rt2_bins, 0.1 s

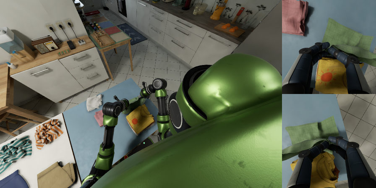R 403 -286 936, 29 -2 -96, -24 -97 -6, 0, tips 0 -6 143, 12 7 145, -12 6 145. L 412 -100 936, 29 -2 -96, 11 -99 5, 0, tips 0 6 143, 12 -7 145, -12 -7 145. Base. Camera 87 -40 1620, 43 -30 -85, -58 -82 0

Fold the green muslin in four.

0 134 127 125 127 132 128 254 128 128 128 128 128 128 128 128 128 135 127 126 128 131 128 254 128 128 128 128 128 128 128 128 128 128 128 128
